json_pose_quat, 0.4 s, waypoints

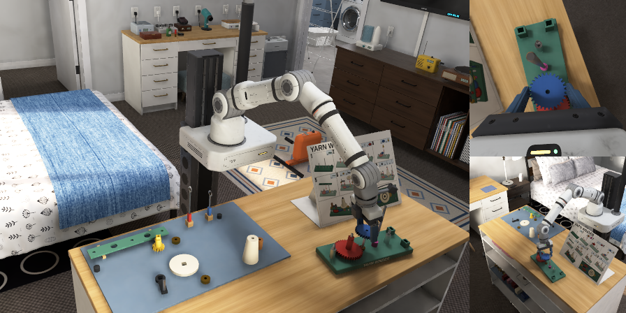R 760 97 959, 8 25 -97, 95 -31 0, 73. Base. Camera 1436 -959 1811, -71 52 -47, 56 83 8
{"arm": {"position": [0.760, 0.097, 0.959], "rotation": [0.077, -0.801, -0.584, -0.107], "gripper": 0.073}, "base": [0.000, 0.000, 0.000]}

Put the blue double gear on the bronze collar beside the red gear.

{"arm": {"position": [0.760, 0.096, 0.948], "rotation": [0.084, -0.760, -0.636, -0.101], "gripper": 0.063}}
